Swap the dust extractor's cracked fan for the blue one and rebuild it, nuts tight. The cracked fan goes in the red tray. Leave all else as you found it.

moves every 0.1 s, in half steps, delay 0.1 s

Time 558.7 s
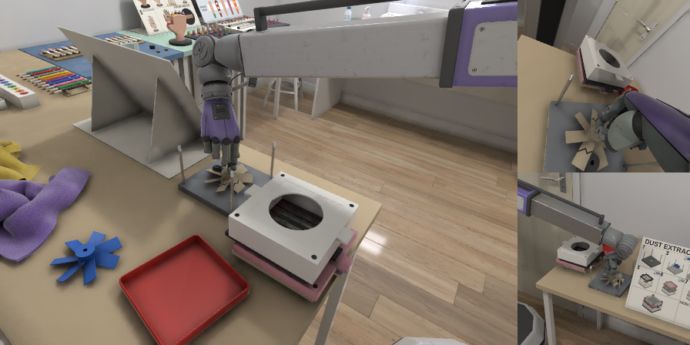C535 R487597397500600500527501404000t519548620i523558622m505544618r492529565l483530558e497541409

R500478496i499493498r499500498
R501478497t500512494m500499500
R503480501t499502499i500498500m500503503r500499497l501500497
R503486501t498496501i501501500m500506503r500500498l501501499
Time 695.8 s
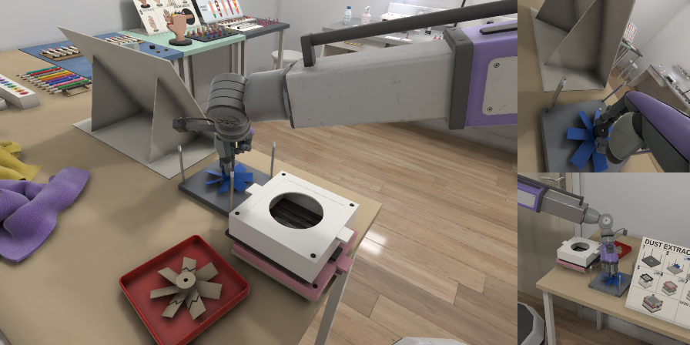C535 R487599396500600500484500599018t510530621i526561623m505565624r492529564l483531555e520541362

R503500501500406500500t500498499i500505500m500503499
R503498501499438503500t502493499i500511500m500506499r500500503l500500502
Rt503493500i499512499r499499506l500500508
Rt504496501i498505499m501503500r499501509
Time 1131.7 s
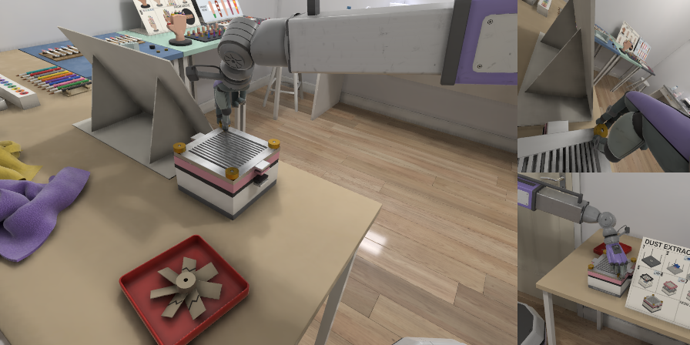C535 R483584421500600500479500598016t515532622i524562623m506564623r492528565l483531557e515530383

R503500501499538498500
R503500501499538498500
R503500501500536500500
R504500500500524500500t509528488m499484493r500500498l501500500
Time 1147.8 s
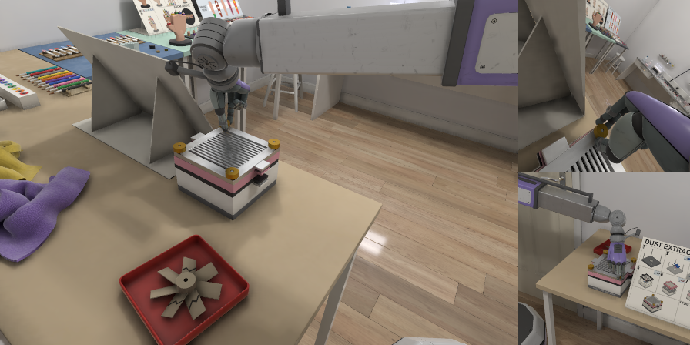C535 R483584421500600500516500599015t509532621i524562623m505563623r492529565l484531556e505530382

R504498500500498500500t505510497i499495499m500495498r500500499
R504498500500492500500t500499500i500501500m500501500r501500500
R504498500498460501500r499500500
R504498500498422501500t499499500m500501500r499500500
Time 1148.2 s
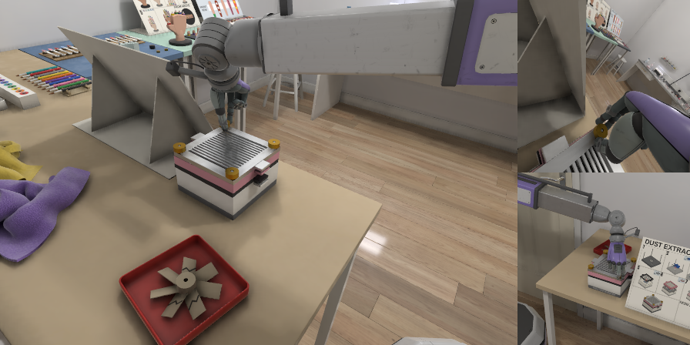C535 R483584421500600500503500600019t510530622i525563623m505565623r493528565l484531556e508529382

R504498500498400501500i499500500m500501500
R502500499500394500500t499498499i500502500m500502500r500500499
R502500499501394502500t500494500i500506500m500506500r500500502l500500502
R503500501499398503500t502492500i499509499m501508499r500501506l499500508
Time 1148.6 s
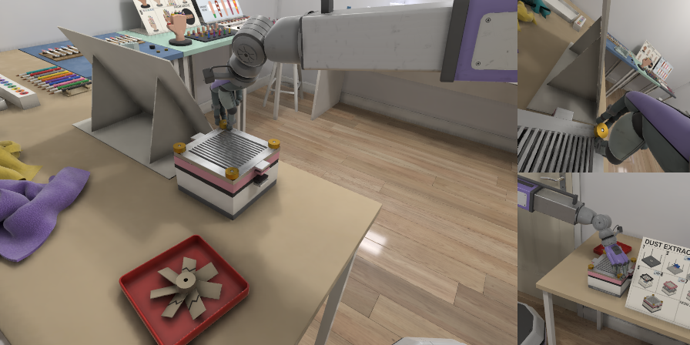C535 R483584420502600500442501582021t510530621i524565623m505567623r492528565l484531556e521529386

R502500503500426504500t504492501i499505500l499500507
R502498503500468504500t505493501m501502500l499501510
Ri500499500m500498500r499501503
R503500501t503497501r499501503
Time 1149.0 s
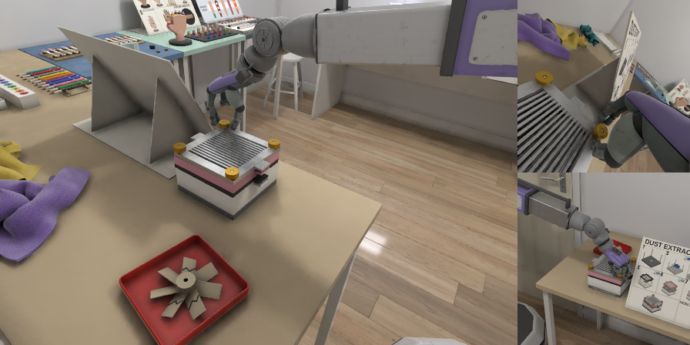C535 R483584421501600500414500551034t515523621i524571623m506573623r492529572l482531565e529529395

Rt502498501i500498500m500500501r499502505l500502504
Rt500503500i500496500m500498500r500501504
Rt499504500i500496500m500495500
Rt499504500i500495500
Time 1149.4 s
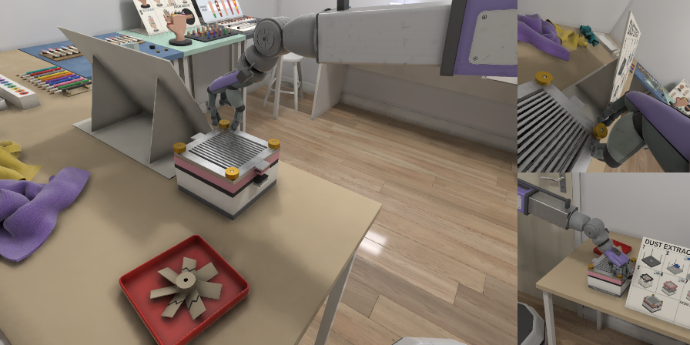C535 R483584421500600500414500551032t516523622i524568623m506571623r491531577l481532570e529529395

Rt499504500i500495500m500495500l501500501
Rt500505500i500495500m500495500
Ri500499500m500495500
Rt500505500m501500500
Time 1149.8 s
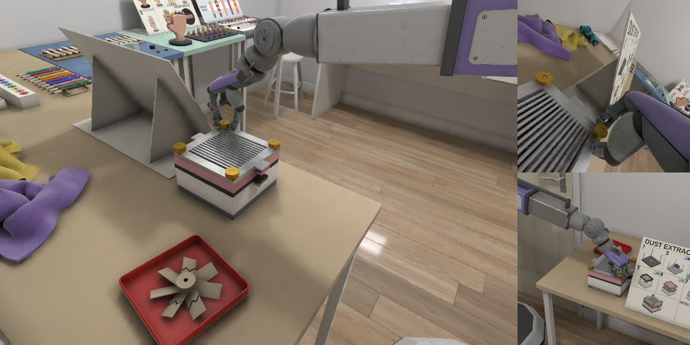C535 R483584421500600500414500551024t515526622i524564623m506565623r492531578l482532571e529529395

Rt500505500m500501500
Rt500505500
Rt500506500
Rt500506500
Rt500506500
Rt500504499i499496500m500497499
Rt501514495i499490498m500491497r500499497l501500498
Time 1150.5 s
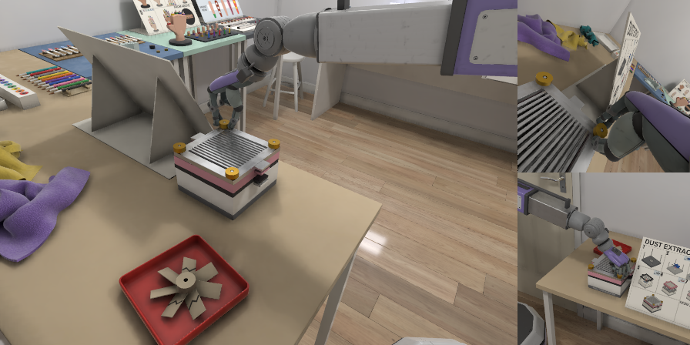C535 R483584420500600500414500551020t515531623i524565623m506566623r492531578l482532571e529529395

Rt503524489i498485496m500486494r500499496l501499496
Rt503529486i498483495m499485493r500499496l502499496
Ri497485496m499486494r500499496l502499496
Rt503528487r500499496l502500496
R500500500501510502500i497485496r500499496l501499496
R501500502500524500500r500499496l501499496
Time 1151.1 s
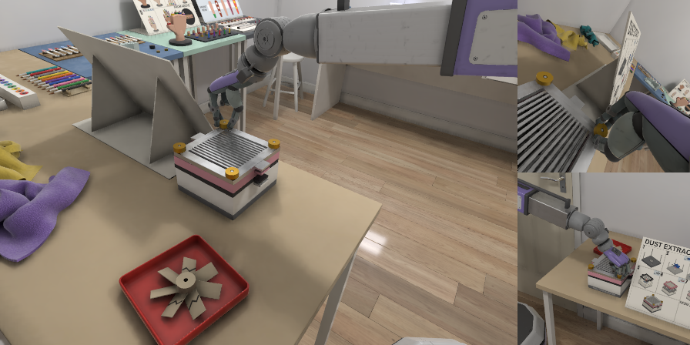C535 R483584420500600500414500551016t515533622i524562623m505564622r492530573l483531565e529529395

R501500502500534500500r500499496l500499496
R501500502503536501500
R501500502503536501500t507528487r500499496l500500498
R501500502500536500500r500499496l500501498
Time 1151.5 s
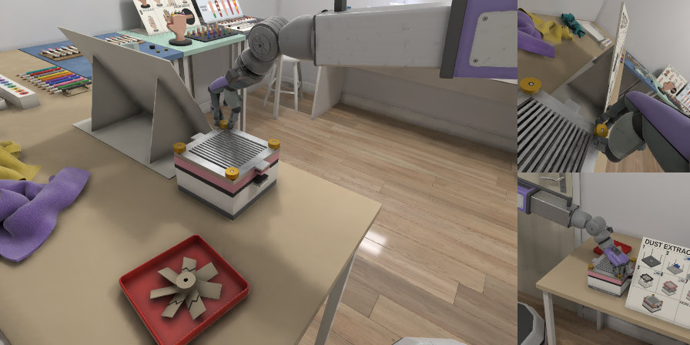C535 R483584420500600500427500568015t512533622i525561623m505564622r492529569l483530560e527529391

R502500503500538500500
R501500502500538500500
R501500502502536499500t507528487i496486496r500501498
R503500501502536499500
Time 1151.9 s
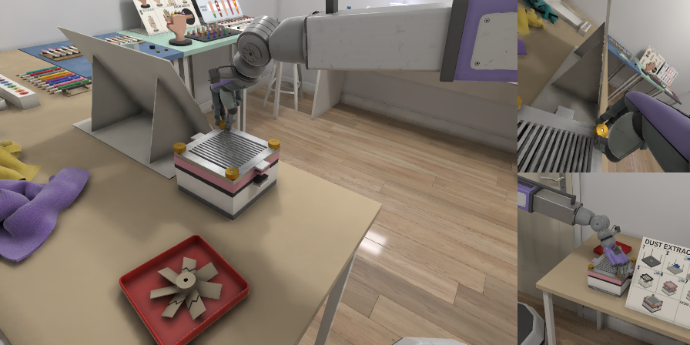C535 R483584420500600499447500585015t513533622i525561623m505564622r492528566l483531557e522529386

R503500501502536499500
R503500501500536500500r500501498l501500500
R503500501500536500500
R503500501500538500500
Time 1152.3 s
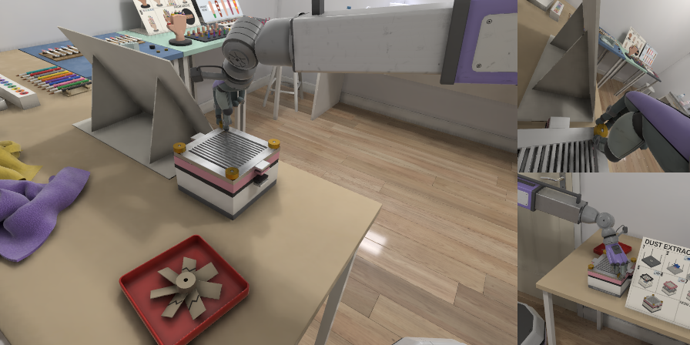C535 R483584420500600500471500596015t515532622i524562623m505563622r492529565l483531557e517529383

R503500501500538500500
R503500501502536499500
R503500501502536499500
R504500500500536500500t510529487r499500498
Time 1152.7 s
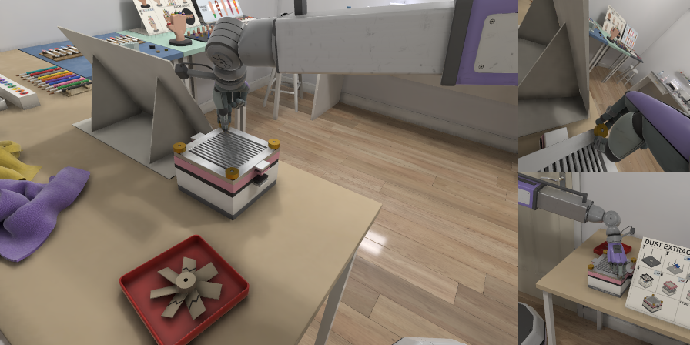C535 R483584420500600500498500600015t512532622i524562623m505564622r493529564l483531557e510530382

R505500501500528500500
Rt513529486i496484495
hold
R504500500500502500500t515529486
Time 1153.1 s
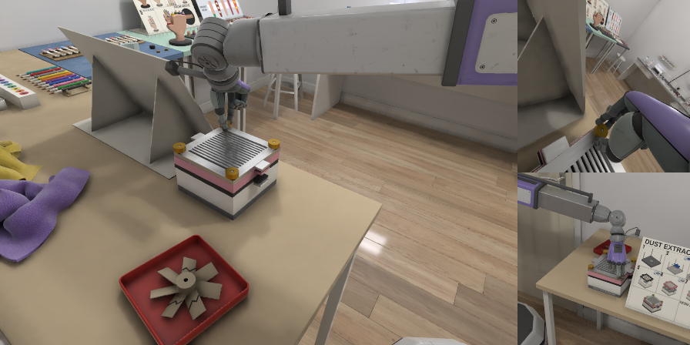C535 R483584421500600500515500599015t509533622i524562623m505564622r492529564l483531556e505530382

Rt514526488i497485495m500488495l500500501
R504498500500500500500t507512496i499493498m500495498r500500499l500500501
R504498502500494500500t500499500i500499500m500501500r501500500l501500500
R504498502498464501500i499500500r501500500l501500500
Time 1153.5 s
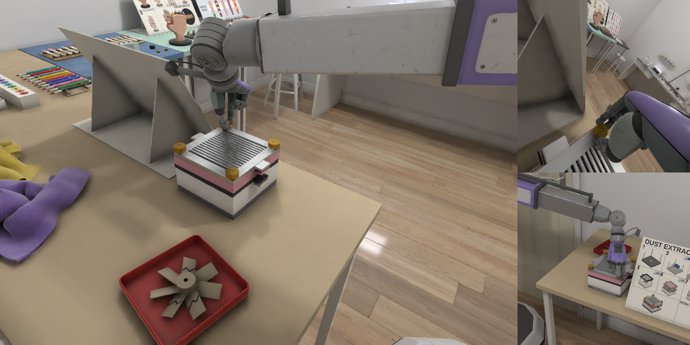C535 R483584420501600500514500599016t510533621i525563623m505564623r492529564l483531557e505530382

R504498500498426501500t499499500i499501500m500501500r499500500
R504498500501402502500t499500500m500501500r499500500
R503500501501394502500t499499500i500501500m500502500
R503500501499394503500t500494500i500505500m500505500r500500502l500500502
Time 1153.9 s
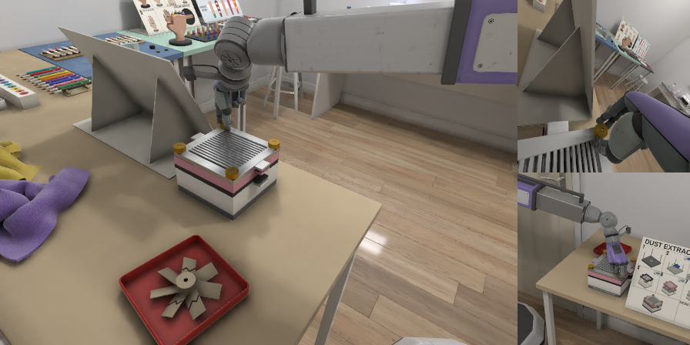C535 R483584420501600500461501592021t511530622i524565623m505566623r492529565l483531556e520529385

R504502502499396503500t501492500i500508500m501508500r500500503l500500505
R505500504500424504500t502491500i500506499m501506500r499502509l499501510
R502500503500464504500t503492500i500502499m501502500l500500507
Rm501499500r500501505
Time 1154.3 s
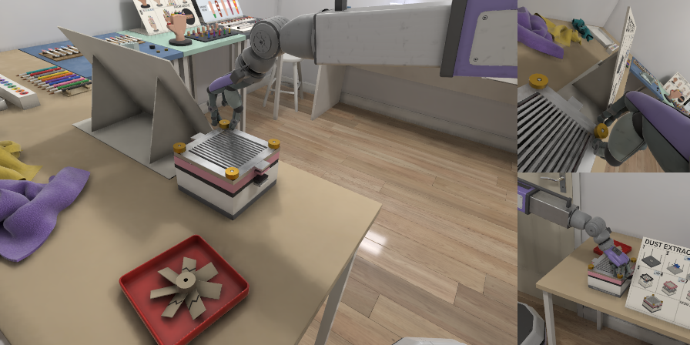C535 R483584420501600500415500552033t514524621i524572623m506574623r492529571l482531563e529529395

Rt502496501i500499500m500498500r500501503l500500505
Rt502495501i500501500m500499500r500501504l500502506
Rt501502501i500498500m500497500
R503500501t500503501i500495500m500495500
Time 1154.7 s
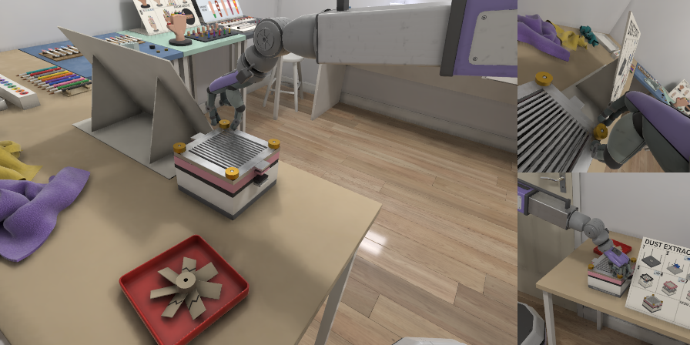C535 R483584421500600500414500551035t515522621i524571623m506572623r492531576l482531568e529529395

Ri500496500
Rt500505500i500496500m500495500
Rt500505500i500495500m500495500
Rt500506500m500495500
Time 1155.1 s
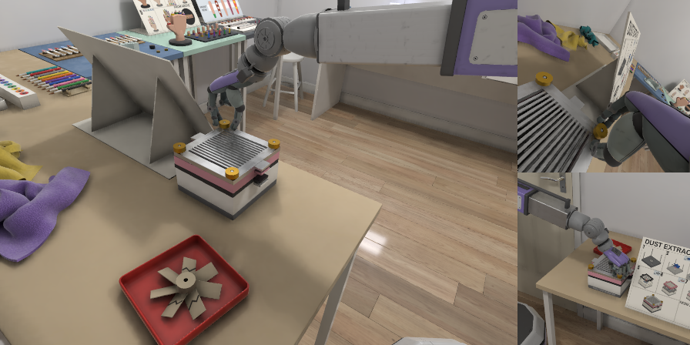C535 R483584421500600500414500551029t515523622i524567623m506567623r491531578l482532570e529529395

Rt500506500i500495500m500500499
Rt500506500i500499500m500501500
Rt500506500
Rt500507499
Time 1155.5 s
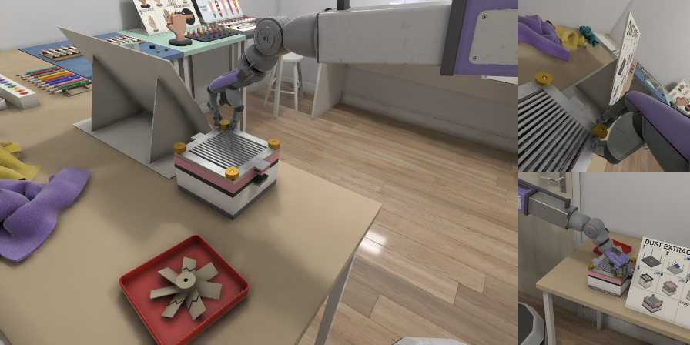C535 R483584421500600500414500551023t515527623i524563623m506566623r491531578l482532570e529529396

Rt500507499
Rt500507499
Rt500508497i499494499m500495498r500500499
Rt502518493i498488497m500489496r500499496l501499497
Rt503528487i497483495m499485493l501499496
Rt503528487r500499496l502499496
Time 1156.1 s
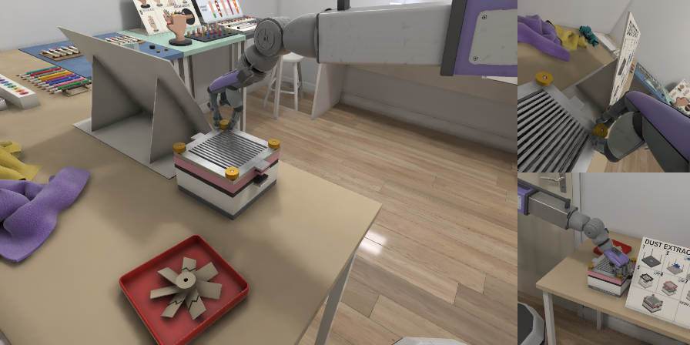C535 R483584421500600500414500551017t515532622i524562623m506565623r492531577l482532569e529529395

Rm499486494r500499496l502499496
Rm500487495r500499496l501499496
R501500502502512499500r500499496l501499496
R501500502502530499500r500499496l501499496
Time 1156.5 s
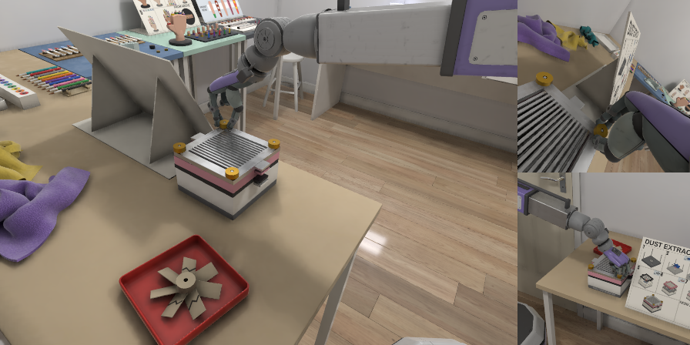C535 R483584420500600500414500552016t515532622i524562623m506564622r492530573l483530563e529529395

R501500502500542500500r500499496l501500497
R501500502500546500500
R501500502501536502500m499486494r500499496l500501498
R503500501503518501500
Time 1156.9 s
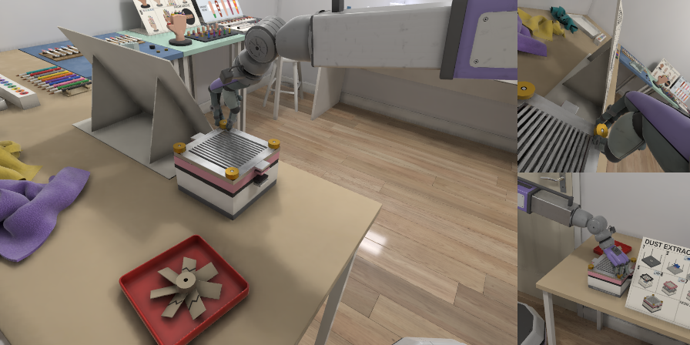C535 R483584420500600499433500574016t514532622i524561623m506565623r492529569l484530559e526529390

Rt505527488r500500496l500501498
hold
hold
R502500503500508500500r500500497
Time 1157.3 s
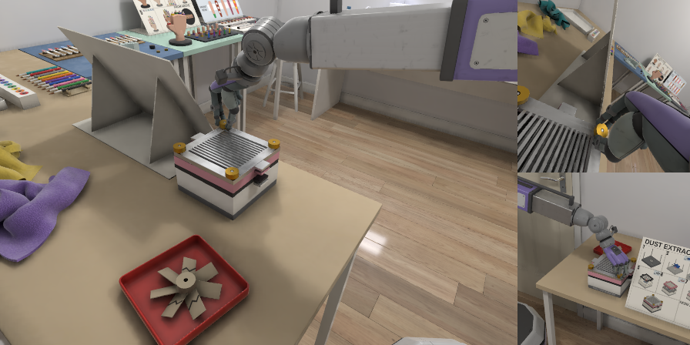C535 R483584420500600500436500577016t514533621i524562623m505565623r492529566l483531557e525529388

R502500503500522500500
R501500502500532500500
R503500501500534500500
R503500501500526500500
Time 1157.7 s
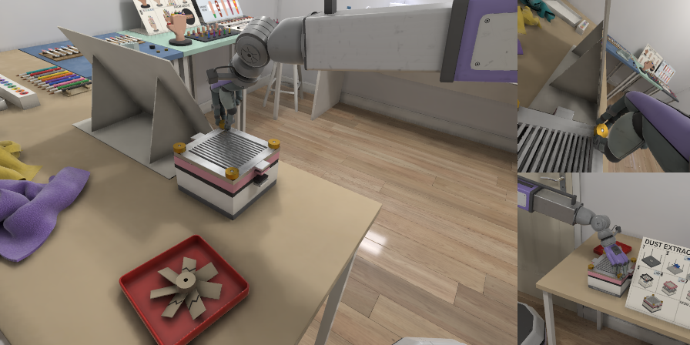C535 R483584420500600500452500588016t514533621i524562623m505565623r492528565l483531556e521529385

hold
hold
R504500502500504500500
R504500502500518500500
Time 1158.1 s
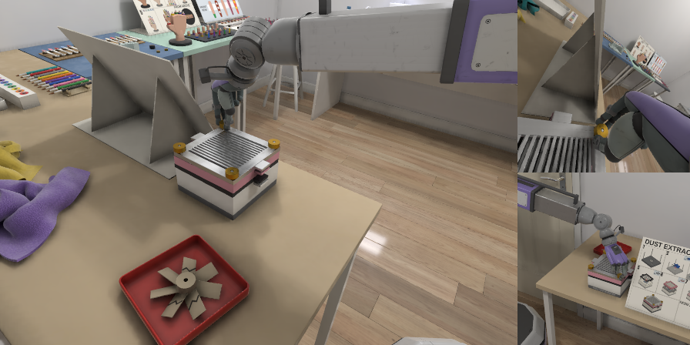C535 R483584420500600500457500590016t514533621i524562623m505565623r492528565l483531556e520529385

R503500501500532500500
R503500501500542500500
R503500501500542500500
R503500501502526499500
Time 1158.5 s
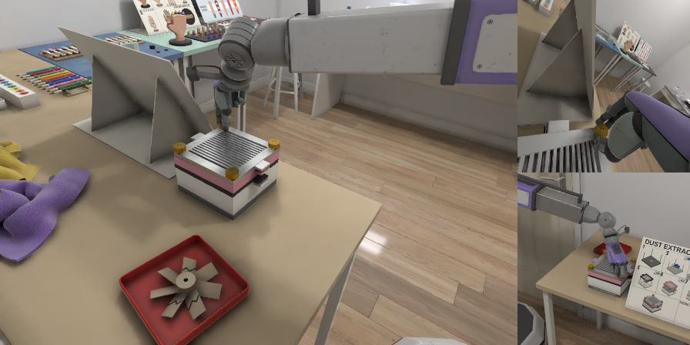C535 R483584420500600500479500598016t514533621i524562623m505565623r492528565l483531556e516529383

hold
Rt507527488i497484495
hold
R504500502500504500500
R504500502500518500500
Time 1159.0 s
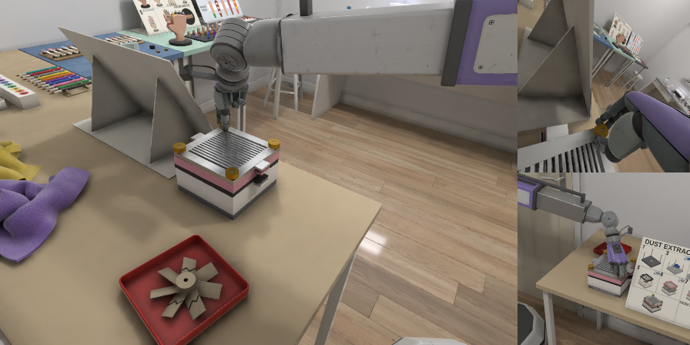C535 R483584420500600501486499599015t513533621i525561623m505565623r492528565l483531556e513530382

R504500502500534500500
R504500502500542500500
R503500501500542500500t510527488
R505500501500526500500
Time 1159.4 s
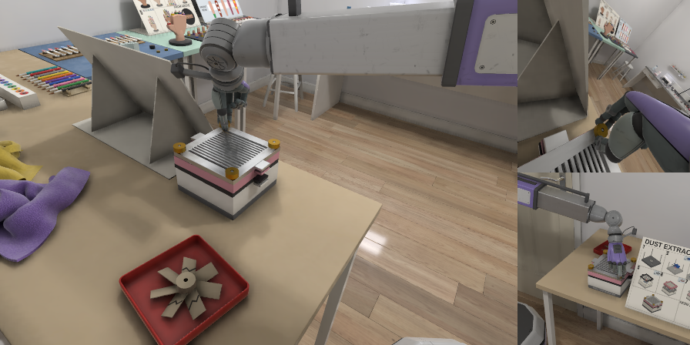C535 R483584420500600500506500600015t510533621i525561623m505564622r492528565l483531556e507530381

R505500501500512500500t515527488
hold
hold
R505498501500498500500t513521492i496488497m500490496
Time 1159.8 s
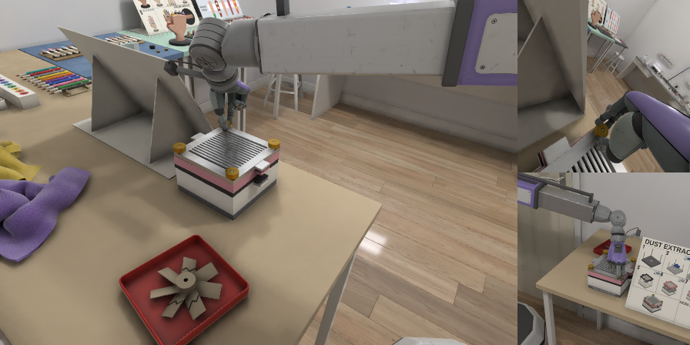C535 R483584420500600500517500598014t508533621i525561622m505564622r492528565l483531556e504530382

R505496501500488500500t505507498i498496499m500496499r500500499
R505496501498452501500t500499500i500501500m500501500r500500499
R505498501498416501500r499500500
R504498500500398500500i500501500m500501500r499500500
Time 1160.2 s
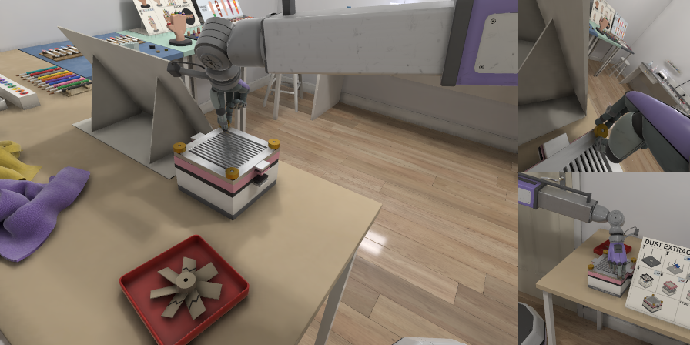C535 R483584421500600500501500600017t511531622i525561623m505565623r492528565l483531556e509529382

R503500501501394502500t498500500i500501500m500501500r500500499
R503500501499394503500t498498499i500503500m500503500r500500499
R505500504499400503500t499493499i500507499m500507499r500500503l500499504
R503500505500434504500t501491500i499508499m501507500r500501506l499500505
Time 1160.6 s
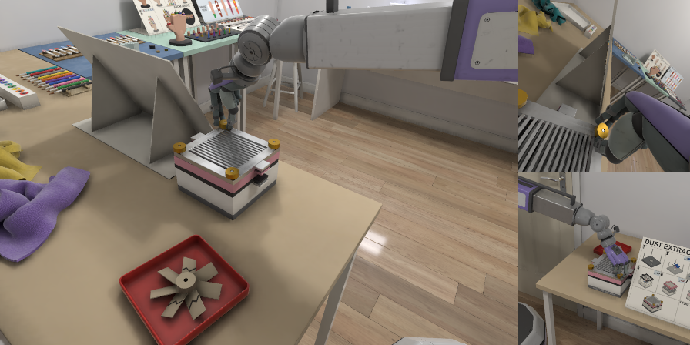C535 R483584420502600500432501574020t511530621i526564623m505567623r492528565l483531556e525529389

R502498503500472504500t504492501i499505499m501504500l499501510
Rt505494501i499501500m501500500l500500507
Rt505496501m500498500r500501503l500500506
Rt503499501i499503501m500499500r499502507l500501506
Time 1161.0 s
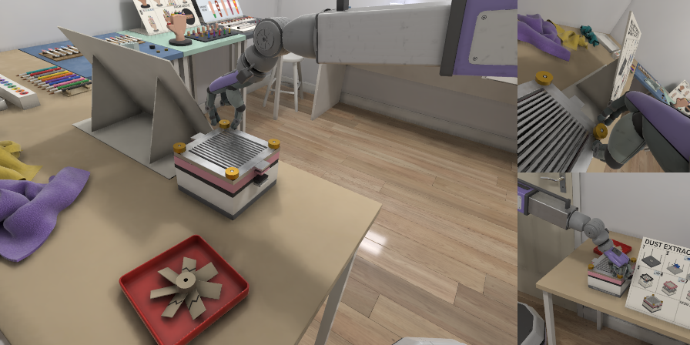C535 R483584421500600500414500550034t513523621i525571622m506573623r492529571l482531565e529529395

Rt501504500i499500500m500497500r499502506
R502500499t500504500i499496500m500496500
Rt500505500i500494500m500496500
Rm500496500
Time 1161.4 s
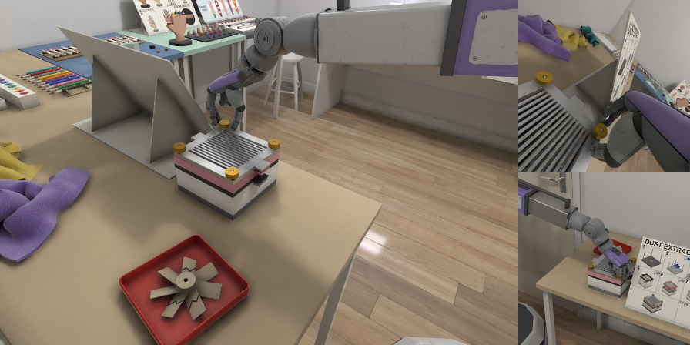C535 R483584421500600500414500551032t515523622i524570623m506570623r491531578l482532570e529529396

Rt500504500i500495500m500496500
Rt500504500i500495499m500496500
Rt500504500i500494499m500498500
Rt500505500i500499500m500501500
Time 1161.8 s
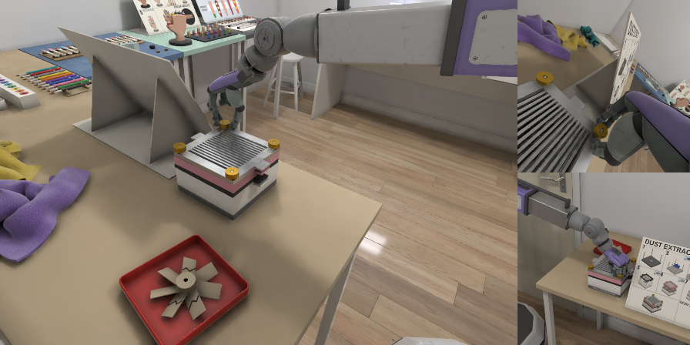C535 R483584421500600500414500551024t515526622i524564623m506566623r491532578l482532570e529529395

Rt500505500i500501500
Rt500505500
Rt500505500
Rt500505500
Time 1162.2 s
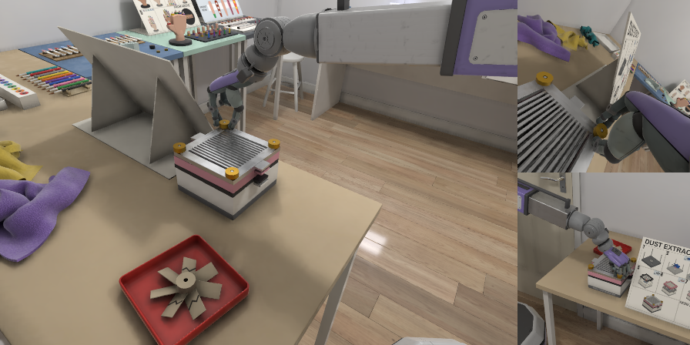C535 R483584420500600500414500551022t515529622i524565623m506567623r491532578l482532570e529529395

Rt500506500i500501500
Rt501510496i499496499m500495498r500499498l501500499
Rt502520492i498491498m500490496r500499496l501499497
Rt504528486i498486496m499485494l502499496
Rr500499496l502499496
